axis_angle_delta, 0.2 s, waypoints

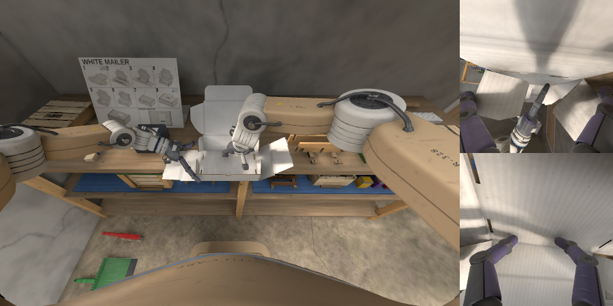R 491 -26 19, 40 8 -91, -18 98 0, 62, tips 0 -40 146, 0 39 147. L 453 107 26, -2 -85 -52, 99 6 -13, 126, tips 0 102 126, 0 -103 128. Base. Head 0 52. Camera 97 2 533, 61 0 -79, 0 -100 0

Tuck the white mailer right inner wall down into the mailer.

right position: 0.0 0.0 -0.9; rotation: -0.83 0.51 -0.22 0.5; gripper: 7.7; thumb: 0.0 -0.4 0.1; index: 0.0 1.2 0.2
left position: 0.0 -0.6 0.3; rotation: -0.02 -0.61 -0.79 3.2; thumb: 0.0 0.1 0.0; index: 0.0 0.2 0.1
base: 0.0 0.0 0.0
